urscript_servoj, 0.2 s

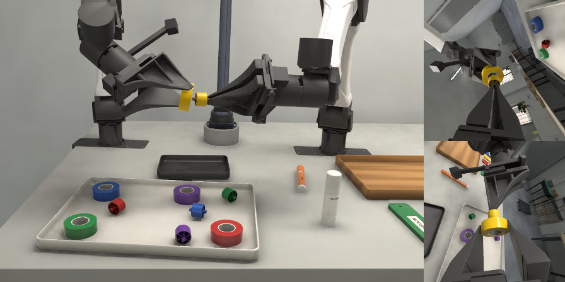R joints 16 -5 116 24 49 89, 373 -57 1010, 32 78 -54, 67 21 71, 51. L joints 23 8 134 -58 36 50, 370 -6 997, 22 -97 6, 70 11 -71, 4. Camera 1082 34 1152, -95 -5 -31, -6 100 2
servoj([0.2844, -0.0804, 2.0284, 0.4190, 0.8501, 1.5523]) # right
rq_move(82) # right
servoj([0.4080, 0.1468, 2.3311, -1.0081, 0.6288, 0.8722]) # left
rq_move(240) # left

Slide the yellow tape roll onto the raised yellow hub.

servoj([0.2995, -0.0853, 2.0360, 0.4051, 0.8645, 1.5696]) # right
rq_move(116) # right
rq_move(255) # left
